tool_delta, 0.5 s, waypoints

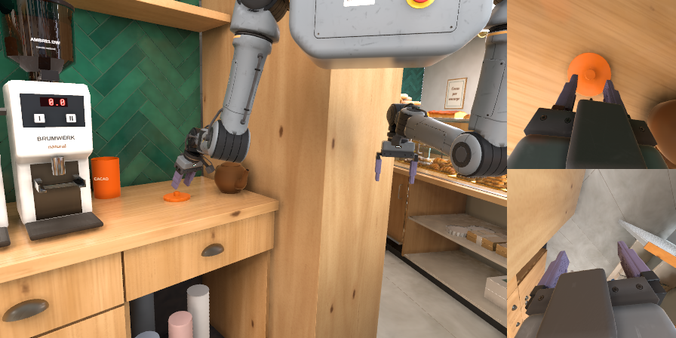R 472 214 1029, 0 100 0, 96 0 -29, 94. L -274 282 1188, -40 87 30, 59 0 81, 50. Base. Camera 346, 0 18 98, 100 -2 0

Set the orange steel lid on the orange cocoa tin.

R500500500 L505498539500500500494 B500500500
